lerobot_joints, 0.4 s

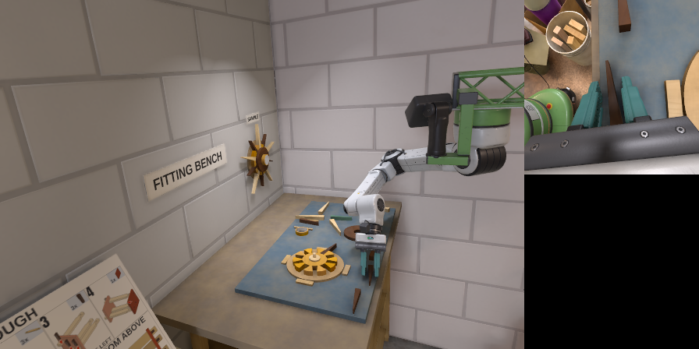R joints 50 77 -114 121 -97 44 -29, 613 198 38, -8 58 -81, 99 13 -1, 29. Torso joints 447. Base. Camera 442 1172 679, 46 -84 -28, -89 -46 -9
{"j1.pos": 49.7, "j2.pos": 77.2, "j3.pos": -114.4, "j4.pos": 121.5, "j5.pos": -96.9, "j6.pos": 44.1, "j7.pos": -29.2, "grip.pos": 31, "t1.pos": 447.3, "forward.pos": 0.0, "left.pos": 0.0, "turn_left.pos": 0.0}

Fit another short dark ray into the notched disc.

{"j1.pos": 49.7, "j2.pos": 77.2, "j3.pos": -114.3, "j4.pos": 121.5, "j5.pos": -96.8, "j6.pos": 44.1, "j7.pos": -29.2, "grip.pos": 0, "t1.pos": 447.3, "forward.pos": 0.1, "left.pos": -0.1, "turn_left.pos": 0.0}
